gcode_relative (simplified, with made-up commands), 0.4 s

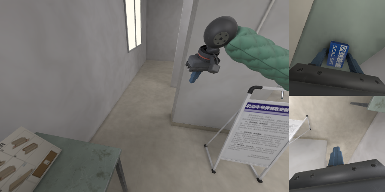R 573 -299 1440, 34 0 -94, -2 100 -1, 0. L 546 882 874, 0 0 -100, -18 98 0, 65. Base. Camera 149 -8 1650, 83 -12 -55, -14 -99 0

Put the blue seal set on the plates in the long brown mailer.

T2 G91 G1 X0.4 Y0.2 Z0.5 A-0.1 B0.0 C0.0 S60.6
